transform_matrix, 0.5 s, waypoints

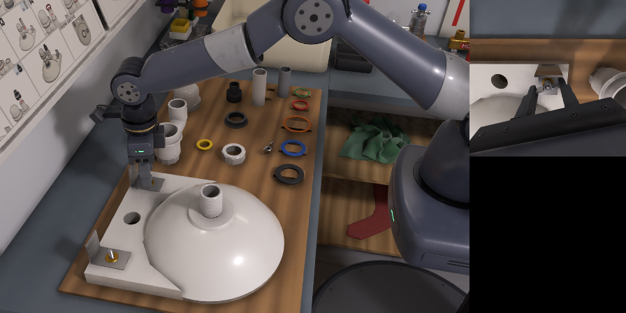R 681 77 831, 0 0 -100, 30 -95 0, 41. Base. Camera 364 744 1494, 14 -75 -65, -98 -21 2
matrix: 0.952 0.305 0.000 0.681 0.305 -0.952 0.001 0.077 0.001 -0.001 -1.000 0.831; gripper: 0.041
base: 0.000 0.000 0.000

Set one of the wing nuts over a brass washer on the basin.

matrix: 0.986 0.170 0.001 0.680 0.170 -0.986 0.001 0.078 0.001 -0.001 -1.000 0.829; gripper: 0.035
